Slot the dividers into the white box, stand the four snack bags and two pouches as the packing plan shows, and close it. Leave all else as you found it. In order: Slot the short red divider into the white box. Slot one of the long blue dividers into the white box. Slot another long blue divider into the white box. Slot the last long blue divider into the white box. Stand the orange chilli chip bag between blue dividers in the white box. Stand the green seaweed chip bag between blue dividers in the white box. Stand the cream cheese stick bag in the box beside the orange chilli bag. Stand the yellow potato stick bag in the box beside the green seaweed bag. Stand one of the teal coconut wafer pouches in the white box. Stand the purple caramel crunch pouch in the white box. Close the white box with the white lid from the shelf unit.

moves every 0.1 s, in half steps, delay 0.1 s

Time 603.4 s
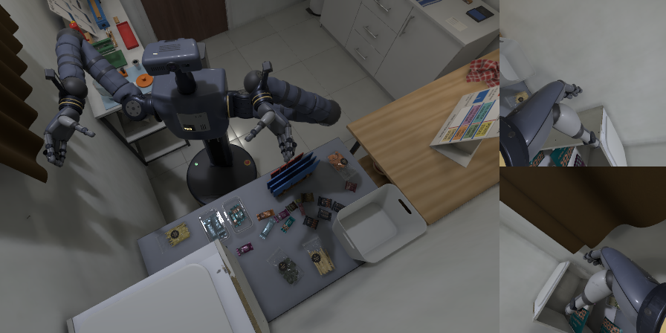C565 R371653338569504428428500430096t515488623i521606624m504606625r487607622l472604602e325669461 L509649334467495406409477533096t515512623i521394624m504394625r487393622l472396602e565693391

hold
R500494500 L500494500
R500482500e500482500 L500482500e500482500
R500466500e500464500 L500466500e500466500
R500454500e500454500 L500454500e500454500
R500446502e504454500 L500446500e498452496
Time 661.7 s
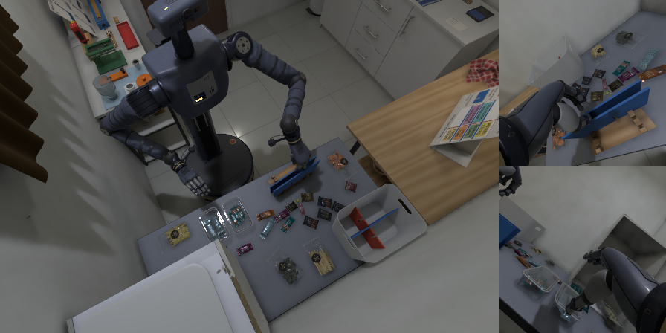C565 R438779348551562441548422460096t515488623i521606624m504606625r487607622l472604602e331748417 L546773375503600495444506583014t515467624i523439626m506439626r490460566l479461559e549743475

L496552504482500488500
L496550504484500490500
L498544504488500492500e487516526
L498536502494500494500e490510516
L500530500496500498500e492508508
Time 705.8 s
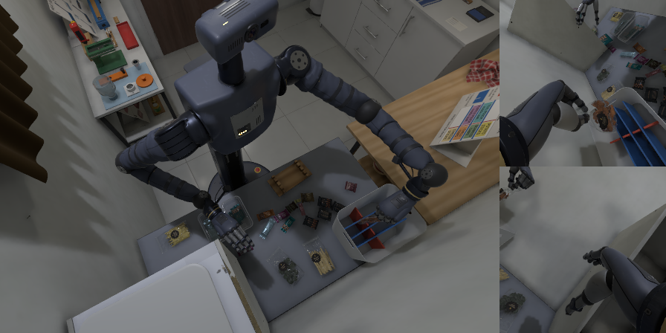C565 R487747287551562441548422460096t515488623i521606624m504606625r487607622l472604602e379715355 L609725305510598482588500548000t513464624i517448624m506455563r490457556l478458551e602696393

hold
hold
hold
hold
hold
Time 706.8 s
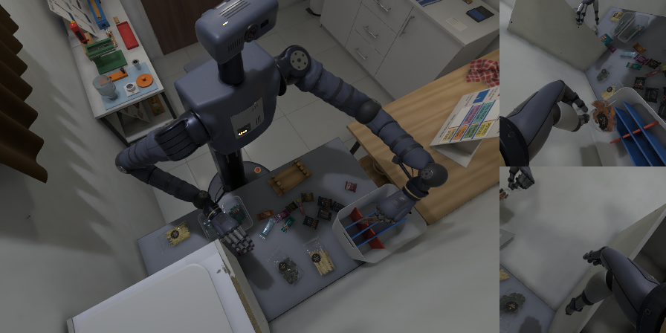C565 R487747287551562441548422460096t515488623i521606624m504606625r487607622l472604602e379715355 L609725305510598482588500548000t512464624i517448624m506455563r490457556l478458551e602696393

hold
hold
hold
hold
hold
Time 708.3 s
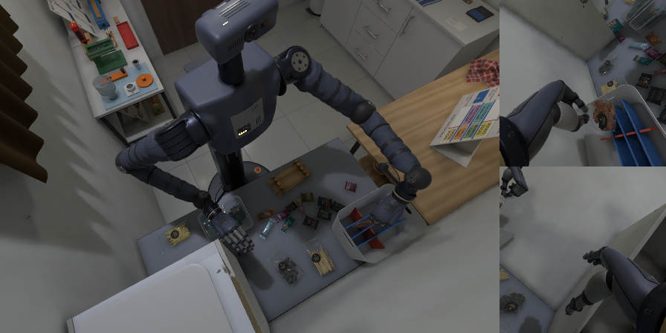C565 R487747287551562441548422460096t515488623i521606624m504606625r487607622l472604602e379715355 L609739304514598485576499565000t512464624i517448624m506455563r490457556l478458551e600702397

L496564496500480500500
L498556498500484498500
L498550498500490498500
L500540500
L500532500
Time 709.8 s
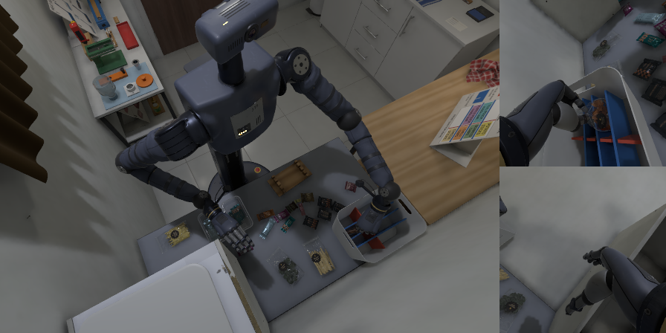C565 R487747287551562441548422460096t515488623i521606624m504606625r487607622l472604602e379715355 L608774303517598487566499575000t511464624i517449624m506455563r490457556l478458551e592714398

L502536502
L500528500
L500522500
L500516500i502510496
L500508500t505494498i500501499m500500502r500501502l500501501
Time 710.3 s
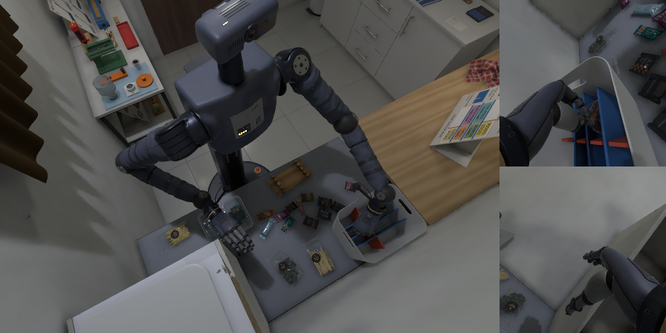C565 R487747287551562441548422460096t515488623i521606624m504606625r487607622l472604602e379715355 L609783304517598487566499575000t511464624i517449624m506455563r490457556l478458551e589717396

Lt505510501i499484502m500501507r500501503l501502506
Lt503521501i498475502r500502508l501502505
Lt501524501i498473501m500501508r500501505l500501504
Lt500515500m500500505
Li500493499m500500504r500500502l500500502
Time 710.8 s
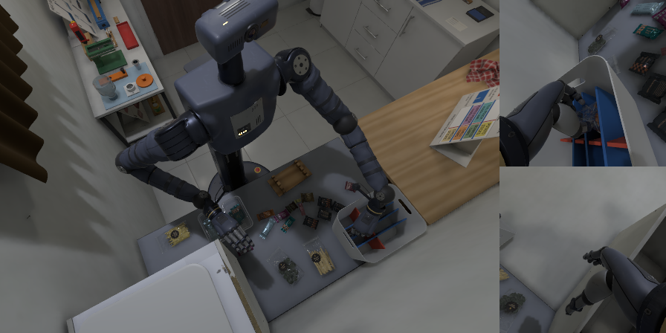C565 R487747287551562441548422460096t515488623i521606624m504606625r487607622l472604602e379715355 L609783304517598487566499575029t515484625i515423626m506457571r490459563l478461556e588717396

hold
Lr500500502
Lr500500502l500500502
hold
Lr500501501
hold
Ll501500500
hold
L500494500
L500470500
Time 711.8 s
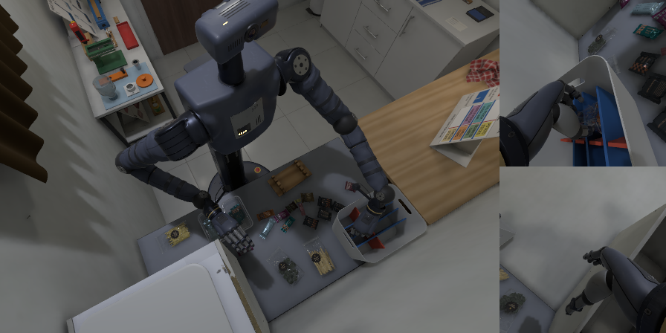C565 R487747287551562441548422460096t515488623i521606624m504606625r487607622l472604602e379715355 L609783304517598487566499575034t515487625i515419625m506457574r490460566l479461559e588717396

L500438500
L502412502
L498402500
L488410496e526472515
L474426493498500500500
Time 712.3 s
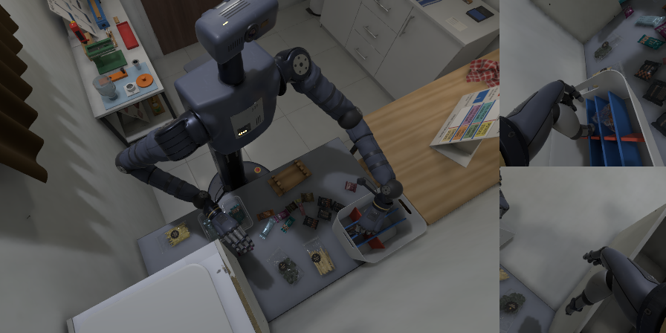C565 R487747287551562441548422460096t515488623i521606624m504606625r487607622l472604602e379715355 L609766304517598487566499575034t515487625i515419625m506457574r490460566l479461559e593713400

L454450485496502498500
L434472477494502496500
L415494474494504494500
L403510470494504494500
L401520468492504494500
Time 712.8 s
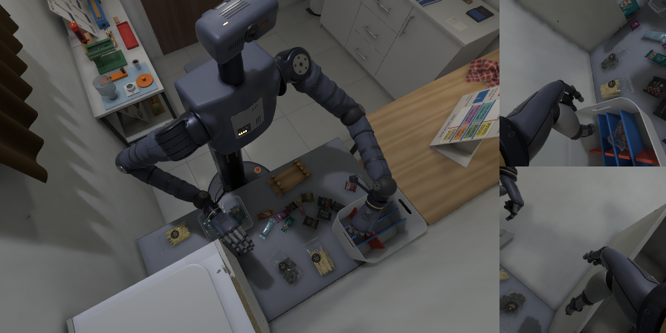C565 R487747287551562441548422460096t515488623i521606624m504606625r487607622l472604602e379715355 L595755299520597483567499574034t515487625i515419625m506457574r490460566l479461559e594712401

L403526468492504492500
L405534472492504492500
L407540472492504494500t500501500
L407546472492504494500
L409548472492504494500t500504500i500496500
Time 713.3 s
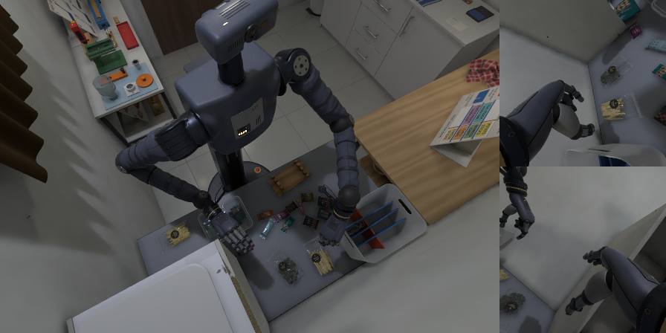C565 R487747287551562441548422460096t515488623i521606624m504606625r487607622l472604602e379715355 L569762290525594476570500572034t515487625i515419625m506457574r490460566l479461559e585721396

L409548472494504492500t500504500
L409546472494504492500i500496500
L407542470492504494500t500509500i500491500
L405540472492504494500t501504500i500496500
L405536472492504492500t501510500i500490500
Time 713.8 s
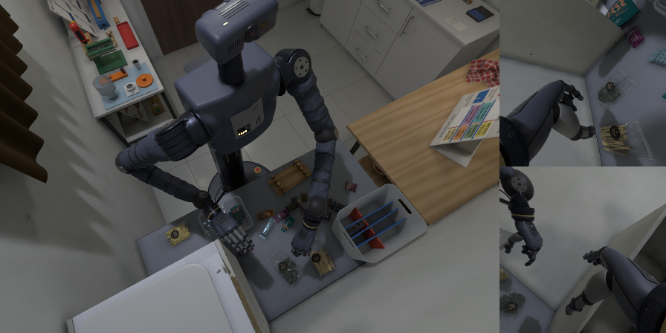C565 R487747287551562441548422460096t515488623i521606624m504606625r487607622l472604602e379715355 L545775282530590469572500569042t515492625i515413625m506457574r490460566l479461559e570729388

L409532472492504492500t500504500i500496500
L432522477t500511500i500489500
L458514489496502498500t500511499i500489499
L484506496
hold
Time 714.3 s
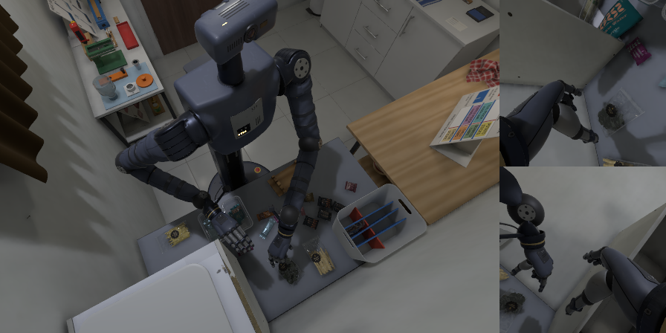C565 R487747287551562441548422460096t515488623i521606624m504606625r487607622l472604602e379715355 L525782275533587463574500567064t515507624i515398625m506457574r490460566l479461559e555733382

hold
L500500500t500501500
hold
hold
L502524498
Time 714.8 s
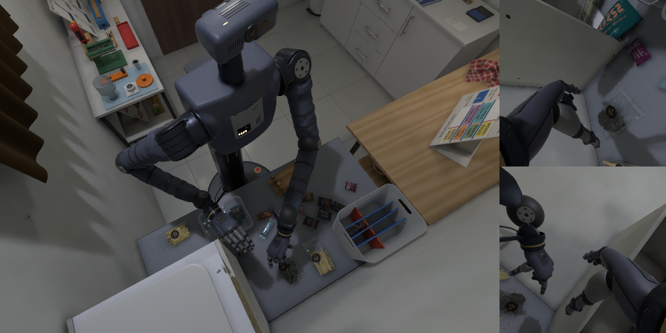C565 R487747287551562441548422460096t515488623i521606624m504606625r487607622l472604602e379715355 L524782275533587463574500567071t515512623i515395624m506457574r490460566l479461559e555733382

L504550496500498500500
L504570498
L502576496500498500500e482498486
L502578496e490490476
L504570494498498500500e493484468
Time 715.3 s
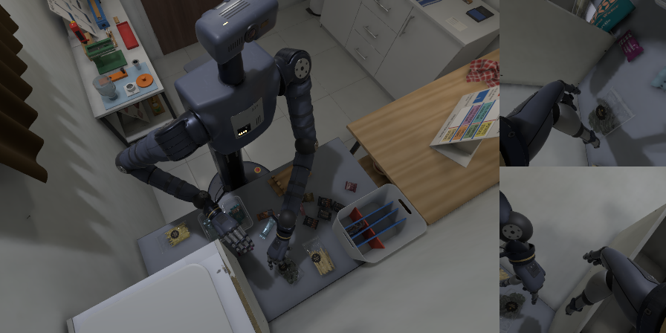C565 R487747287551562441548422460096t515488623i521606624m504606625r487607622l472604602e379715355 L525798274534587464573500568070t515511623i515395624m506457574r490460566l479461559e551732378

L504560496498498500500e493484468
L504548498500498500500e489486472
L500536500e488490478
L500526500e490492482
L500516500e494492486
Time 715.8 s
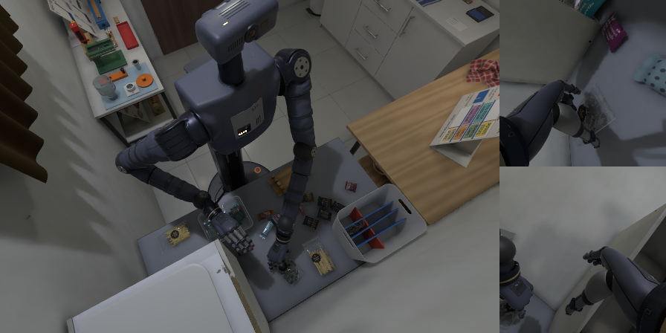C565 R487747287551562441548422460096t515488623i521606624m504606625r487607622l472604602e379715355 L525812274534587464572500569070t515511623i515395624m506457574r490460566l479461559e548729371

L502510500e498494492
Le500496496
hold
hold
Lt500495501i500509501
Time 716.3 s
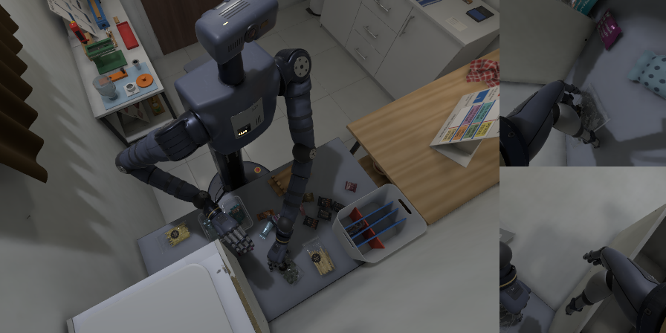C565 R487747287551562441548422460096t515488623i521606624m504606625r487607622l472604602e379715355 L526813274534587464572500569070t515511623i515395624m506457574r490460566l479461559e548728370

Lt500487501i500517501
Lt500486501i500516501
Li500513500
Li500507500
Li500506500
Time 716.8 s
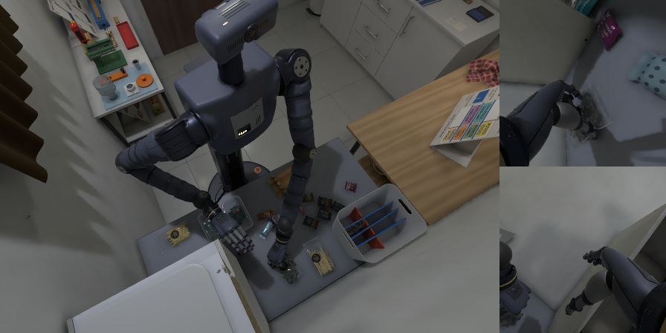C565 R487747287551562441548422460096t515488623i521606624m504606625r487607622l472604602e379715355 L526813274534587464572500569047t515497627i515414625m506457574r490460566l479461559e548728370

Lt500498498i500505500
Lt500491499
Lt500499500
Lt500493500i500509499m500500499r500500499l500500499
Lt500488500i501515499m500500497r500500497l500500497
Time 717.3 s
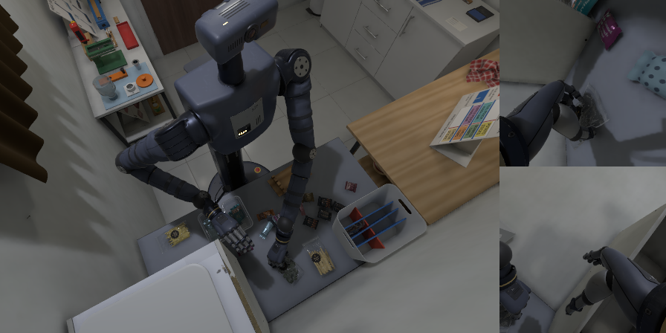C565 R487747287551562441548422460096t515488623i521606624m504606625r487607622l472604602e379715355 L526813274534587464572500569041t515494624i515420625m506457574r490460566l479461559e548728370

Lt500485499i501516498
Lt501486499i502514498m500500497r500500497
Lt501487498i501512498m500500497r500500497l501499498
Lt501489498i501511498m500500497l501499498
Lt500490498i500510498m500500497r500500497l501499498
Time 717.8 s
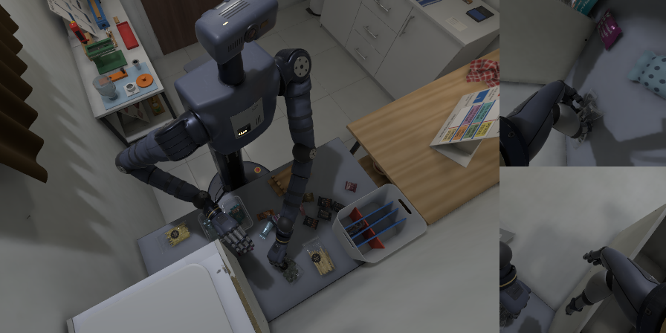C565 R487747287551562441548422460096t515488623i521606624m504606625r487607622l472604602e379715355 L526813274534587464572500569015t516477623i517437623m506457569r491460561l479460556e548728370

Lt500492499i501508499m500500497r500500497l500500498
Lt500493499i501507499m500500497l500500498
Lt500494499i501507499m500500497r499499498l500500498
Lt500494499i500507498m500499498l500499498
Lt500494499m500499498r499499499
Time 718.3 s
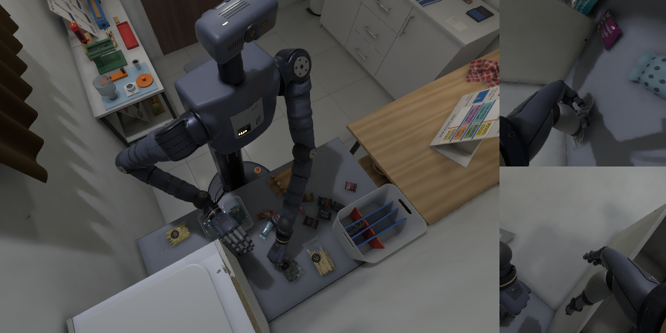C565 R487747287551562441548422460096t515488623i521606624m504606625r487607622l472604602e379715355 L526813274534587464572500569001t516468622i517447622m506457564r490460558l479460553e548728370

L500498500t500494499i501506499m500499499r500499499l500499499
L500494500t500494499i501506499m500499499r500499499
L502488500t500494499i501507499e514496500
L504480498t501493499i501508498r500499499e524492500
L506466494t501492498i501508497r500499499e532490499
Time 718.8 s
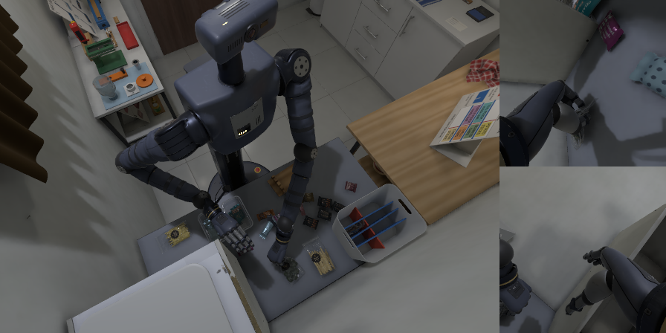C565 R487747287551562441548422460096t515488623i521606624m504606625r487607622l472604602e379715355 L526811273534587464572500569000t515466623i517449623m507455563r490458557l478458551e551727370

L510454490t501490498i501509497e538486499
L514440486502502500500r500499499e544480495
L520428484502504502500i502510496
L526416481502504502500t502488497i502511496
L530408481504504502500
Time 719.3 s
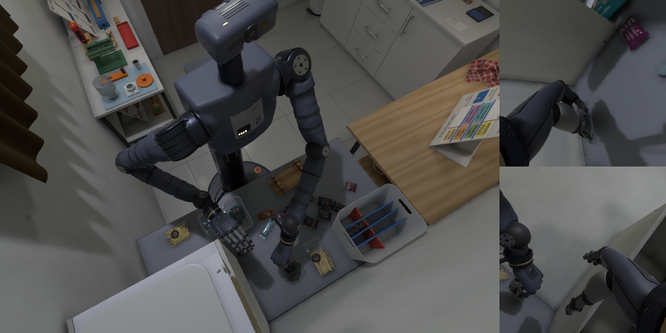C565 R487747287551562441548422460096t515488623i521606624m504606625r487607622l472604602e379715355 L529796270533587464573500568000t515466624i517449624m507455563r490457556l478458551e560723370

L534404483504506502500
L538402487504506504500t502487496i502512496
L542402493504506504500
L546402499504506504500
L552404507504504502500t501486496i501513495
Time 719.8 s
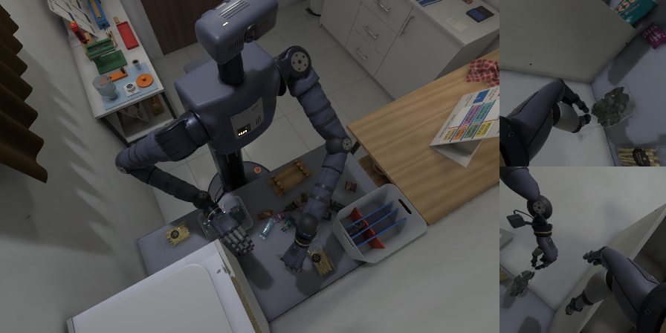C565 R487747287551562441548422460096t515488623i521606624m504606625r487607622l472604602e379715355 L540768267529589465577500564000t515466624i518451625m507455563r490457556l478458551e579707368

L554404513504504502500
L558408517504506504500t502486496
L560412519504506504500t503485495i503514494
L564418523506506504500t503485495i503514494
L569426525506506504500
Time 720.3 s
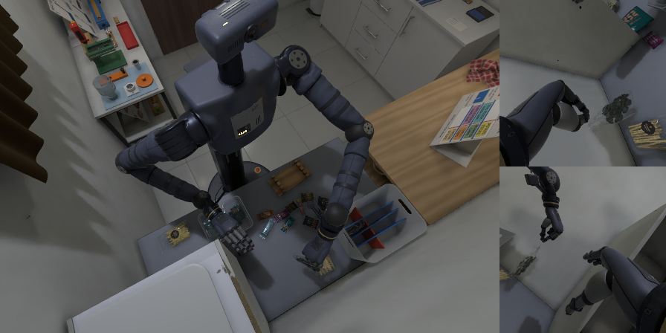C565 R487747287551562441548422460096t515488623i521606624m504606625r487607622l472604602e379715355 L556744272525591467580500560000t513462623i517453624m507455563r490457556l478458551e594694374

L575436526504506504500t503487496
L579446528504506502500
L587458532504506502500i502511495
L591466534506506504500t503487496
L595476536506506504500t503488496i502510496l500500499
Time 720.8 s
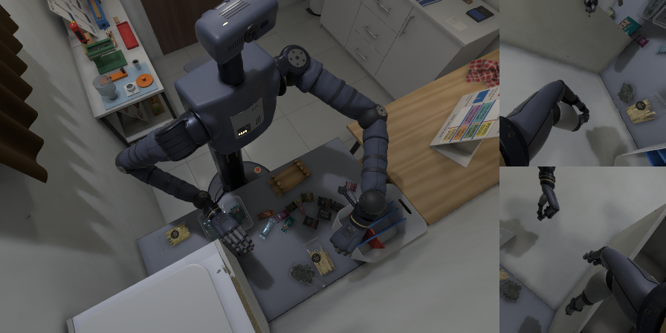C565 R487747287551562441548422460096t515488623i521606624m504606625r487607622l472604602e379715355 L575731279521593469583500555000t513462623i517453624m507455563r490457556l478458551e601688381

L599482536504506502500t502498499i500501499m500499499r499499499l500499499
L599488536504506502500i500500499m500500501r500500501l500500501
L595490534504504502500m500501503r500501503l501501502
L587492532504504502500i500499500m500501504r500502504l501502503
L577494528504504502500m500501504
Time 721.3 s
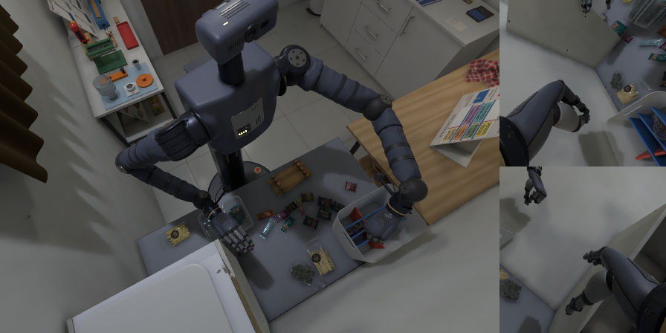C565 R487747287551562441548422460096t515488623i521606624m504606625r487607622l472604602e379715355 L603727290517594471586500551000t514464624i518454624m507456565r490458558l479459552e606685390

L560496523504504502500t501496499r500500502l500501502
L544496515r500500501e504484500
L528498509i500498500m500500501r500500501e504486500
L516498508e502496500
L508500504500502500500
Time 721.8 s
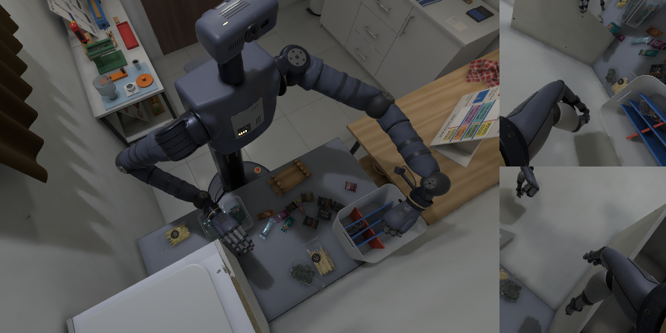C565 R487747287551562441548422460096t515488623i521606624m504606625r487607622l472604602e379715355 L613726294515595473587500549000t514464624i518454624m506456568r490459560l478460554e606682391

L504500502
hold
hold
R500500500 L500502500t501497499
R500508500e500510500 L500510500e500508500
R500524500e500524500 L498524500e500522500
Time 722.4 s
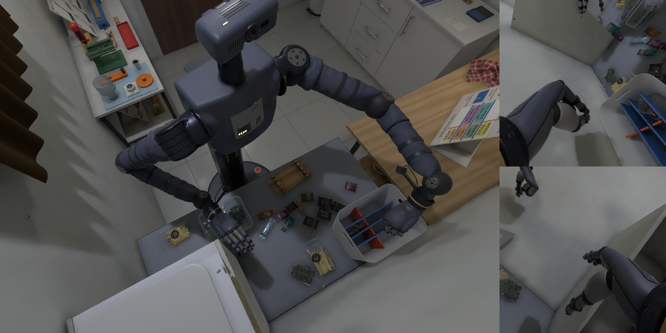C565 R487747287551562441548422460096t515488623i521606624m504606625r487607622l472604602e379715355 L614726294515595472588500548000t514464624i518454624m506456568r490459560l478460554e606683390

R500538500e500536498 L500536500i500498500e500536500
R500548500e500542496 L500548500e498544498
R500552500e500544494 L500552500e498546498
R500546500e500542498 L500546500e500544498
R500540500e500540500 L500540500e500540498
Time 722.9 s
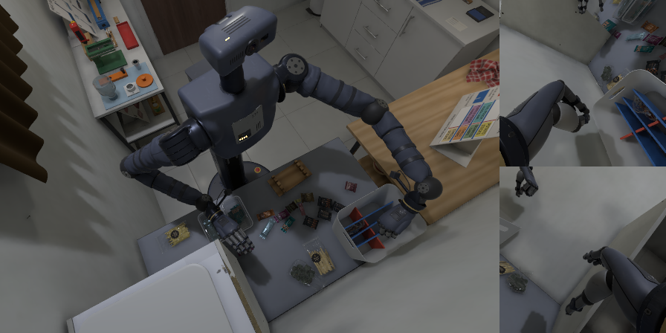C565 R487758287551562441548422460096t515488623i521606624m504606625r487607622l472604602e379724354 L614738294515595473588500548000t514464624i518454624m506456568r490459560l478460554e606692390

R500538500e500540500 L500538500e500540500
R500538500e500540500 L500538500i500497500e500540500
R500538500e500540502 L500538500e500540500
R500538500e500540502 L500538500e500538500
R500540502e500540500 L500540500e500540500
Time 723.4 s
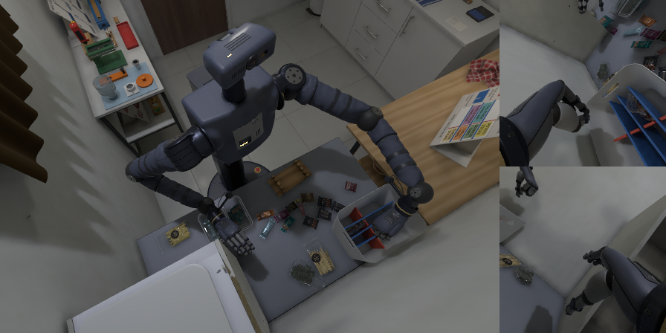C565 R487769287551562441548422460096t515488623i521606624m504606625r487607622l472604602e379735354 L614748294515595472588500548000t514464624i518453624m506456568r490459560l478460554e606703390

R500540502e500540500 L500540500e500540500
R500534500e500540504 L498534500e500538500
R500522500e500534508 L500520500e502528500
hold
R498500500
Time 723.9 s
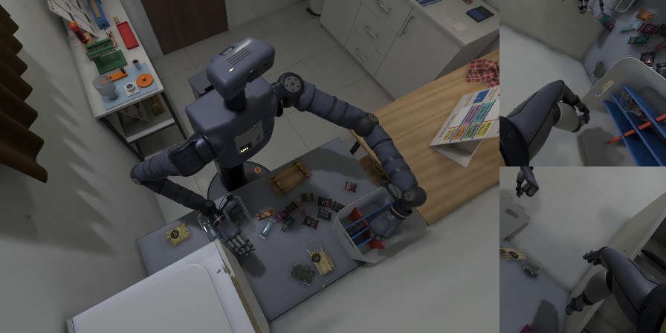C565 R487777287551562441548422460096t515488623i521606624m504606625r487607622l472604602e379746355 L614756294515595472588500548000t514464624i518453624m506456568r490459560l478460554e606713390

hold
hold
hold
L468510495496494496500
L434516489490490492500
